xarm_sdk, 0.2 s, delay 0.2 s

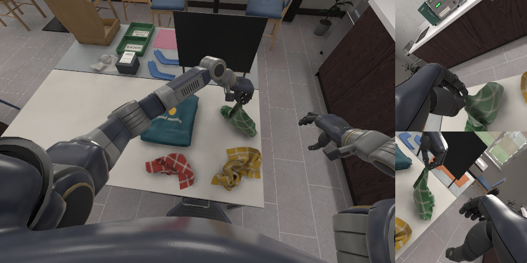R 402 -327 1133, 17 4 -99, 95 26 17, 73, tips 15 3 124, 21 90 125, 4 90 125, -12 92 122, -27 91 109. L 562 -116 1072, 4 -13 -99, -34 93 -13, 0, tips 16 -43 122, 21 -56 125, 5 -51 123, -12 -50 122, -28 -51 110. Base. Head 8 62. Camera 98 7 1635, 46 7 -88, 14 -99 0
right.set_servo_cartesian([401.5, -327.2, 1132.8, 170.2, 0.2, 105.2])
right.set_gripper_position(643)
right.move_thumb(15.1, 2.7, 124.5)
right.move_index(21.1, 90.2, 125.2)
right.move_middle(3.8, 90.4, 125.2)
right.move_ring(-12.3, 91.5, 122.0)
right.move_little(-27.1, 90.8, 108.6)
left.set_servo_cartesian([561.6, -116.0, 1072.5, -172.4, -0.2, -159.8])
left.set_gripper_position(0)
left.move_thumb(16.0, -43.5, 122.4)
left.move_index(21.5, -56.0, 125.3)
left.move_middle(4.6, -50.9, 123.4)
left.move_ring(-12.2, -50.1, 121.5)
left.move_little(-27.7, -51.2, 109.5)
base.move(0.0, 0.0, 0.0)
head.move(8.1, 61.9)

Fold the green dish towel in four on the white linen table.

right.set_servo_cartesian([401.7, -327.2, 1167.0, 170.1, 0.2, 105.2])
right.set_gripper_position(646)
right.move_thumb(15.2, 2.4, 124.4)
right.move_index(21.0, 89.9, 125.2)
right.move_middle(3.9, 90.1, 125.3)
right.move_ring(-12.2, 91.7, 122.0)
right.move_little(-27.6, 92.1, 108.2)
left.set_servo_cartesian([561.8, -116.6, 1105.7, -172.4, -0.2, -159.8])
left.move_thumb(16.9, -54.0, 118.3)
left.move_index(20.1, -47.1, 122.0)
left.move_middle(4.6, -49.9, 122.9)
left.move_ring(-12.2, -50.0, 121.5)
left.move_little(-27.6, -51.2, 109.5)
base.move(0.0, 0.1, 0.0)
